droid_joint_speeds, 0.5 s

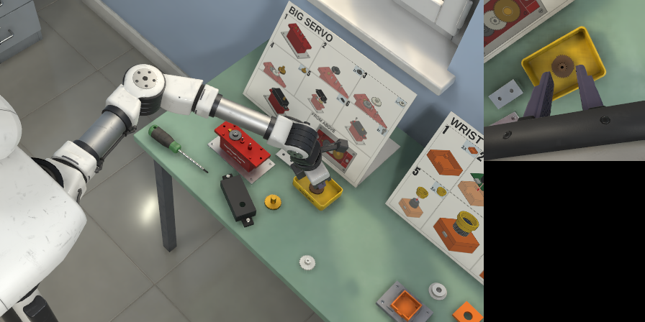R joints -18 91 101 85 103 65 -49, 835 -265 70, 32 -14 -94, -39 -92 1, 30. Torso joints 585. Camera 7 -647 1494, 43 33 -84, 66 -75 5

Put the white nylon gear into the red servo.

[0.23, 0.01, -0.06, 0.13, -0.19, 0.33, -0.77, 0.72, 0.000]
